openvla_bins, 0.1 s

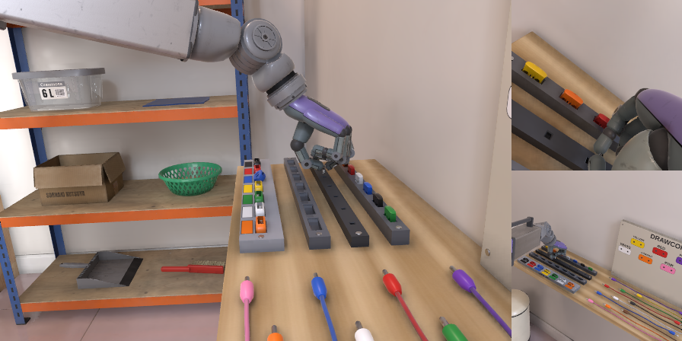R 113 5 660, 1 96 27, 100 1 -7, 0, tips 17 39 103, 19 56 104, 6 35 83, -8 31 75, -18 32 67. Base. Camera 212, -5 -96 -28

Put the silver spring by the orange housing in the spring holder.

128 128 128 128 128 128 0 128 128 128 128 128 128 128 128 128 128 128 128 128 128 128 128 128 128
